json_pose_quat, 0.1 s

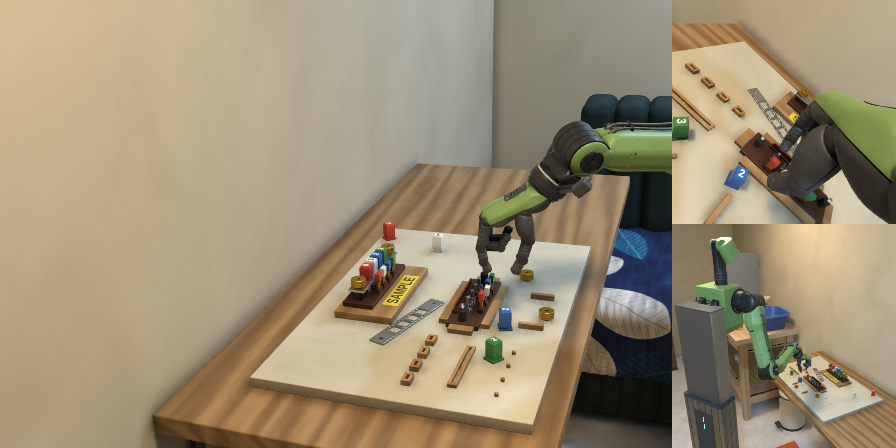R 426 -279 938, 5 -2 -100, 94 -32 6, 17, tips 15 25 125, 15 69 126, 6 43 74, -10 40 66. Base. Camera 896 947 1491, -15 -93 -34, -98 18 -5
{"arm": {"position": [0.426, -0.279, 0.938], "rotation": [0.023, 0.814, 0.581, 0.015], "gripper": 0.017, "thumb": [0.015, 0.025, 0.125], "index": [0.015, 0.069, 0.126], "middle": [0.006, 0.043, 0.074], "ring": [-0.010, 0.040, 0.066]}, "base": [0.000, 0.000, 0.000]}

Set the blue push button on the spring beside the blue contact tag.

{"arm": {"position": [0.427, -0.256, 0.915], "rotation": [0.019, 0.790, 0.612, 0.013], "thumb": [0.015, 0.024, 0.125], "ring": [-0.010, 0.040, 0.065]}}
